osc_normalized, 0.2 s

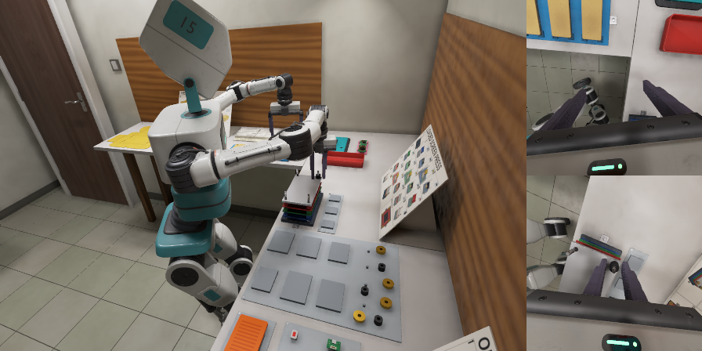R 492 53 910, 0 0 -100, 98 -19 0, 32. L 410 309 980, 0 0 -100, 97 -22 0, 122. Base. Camera 226 -939 1516, 4 86 -50, 99 -10 -9

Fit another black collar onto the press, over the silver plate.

[0.000, 0.000, 0.067, 0.000, 0.000, 0.000, 0.50, 0.000, 0.000, 0.000, 0.000, 0.000, 0.000, -0.90, 0.000, 0.000, 0.000]
